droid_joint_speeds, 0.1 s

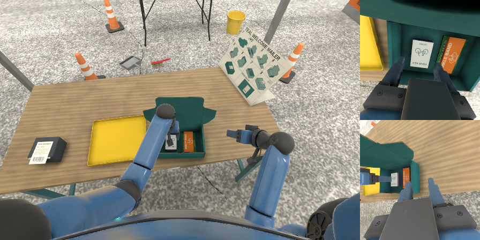R joints 22 -10 126 34 -89 -15, 460 -234 1008, 56 38 -74, 13 -92 -37, 38. L joints -21 14 88 0 -99 20, 503 51 894, 5 -2 -100, -3 -100 2, 70. Torso joints 768. Base. Head 0 57. Camera 99 -1 1681, 54 0 -84, 0 -100 0

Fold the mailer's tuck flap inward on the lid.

[-0.03, 0.53, -0.45, 0.57, -0.46, 1.57, 0.60, 0.57, -0.28, 0.71, 0.48, 0.05, -1.41, 0.30, 0.000, 0.000, 0.000, 0.00, 0.00, 0.00]
